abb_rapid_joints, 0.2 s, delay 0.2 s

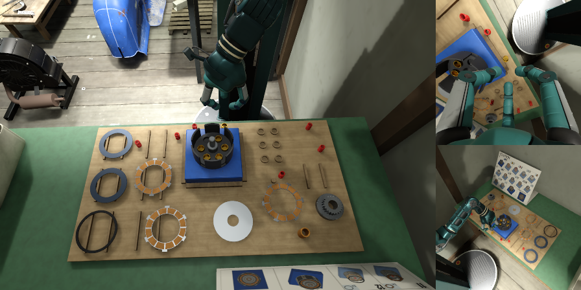R joints -15 -12 123 -34 -90 -128, 337 8 955, -4 -1 -100, -72 70 2, 29, tips 0 -23 152, 20 11 152, -20 11 153. Torso joints 831. Base. Camera 715 92 1450, -45 -12 -89, -24 97 -1
MoveAbsJ [-15.3,-11.8,123.4,-33.5,-90.5,-127.9], vmax, fine, tool0;
g_MoveTo 29.0;
Set_thumb [0.0,-23.0,152.2];
Set_index [19.8,11.5,152.2];
Set_middle [-19.5,11.3,152.6];
Set_torso [830.7];
Set_base [0.0,0.0,0.0];

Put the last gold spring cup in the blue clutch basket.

MoveAbsJ [-15.0,-13.0,109.6,-33.7,-77.2,-121.5], vmax, fine, tool0;
g_MoveTo 26.9;
Set_thumb [0.0,-21.5,152.5];
Set_index [18.9,10.7,152.1];
Set_middle [-19.2,11.3,152.3];
Set_base [-0.2,0.0,0.0];
